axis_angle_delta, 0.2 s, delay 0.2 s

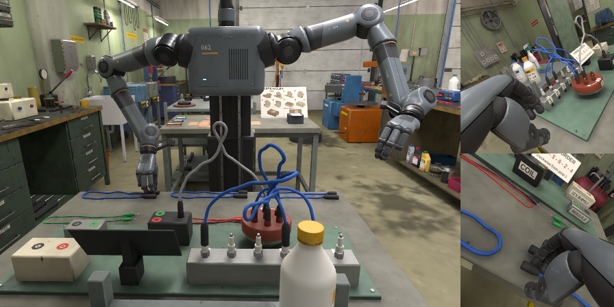R 218 -278 19, -1 8 -100, 100 -2 -1, 25, tips 17 26 123, 25 68 125, 6 67 124, -13 40 67. L 418 470 223, 17 -38 -91, -83 44 -34, 24, tips 17 -26 123, 25 -67 125, 6 -67 125, -13 -40 67. Base. Camera 1281 106 473, -96 -8 -28, -8 100 -1

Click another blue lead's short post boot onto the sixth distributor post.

right position: 0.3 0.0 -0.4; rotation: 0.05 1.00 0.03 0.5; gripper: 2.2; thumb: 0.0 0.4 0.0; index: 0.0 0.0 0.1; middle: 0.0 0.0 0.0; ring: 0.0 0.0 0.0
left position: 0.0 0.0 0.0; gripper: 2.4; thumb: 0.0 0.0 0.0; index: 0.0 0.1 0.0; middle: 0.0 0.0 0.0; ring: 0.0 0.0 0.0
base: 0.0 0.0 0.0
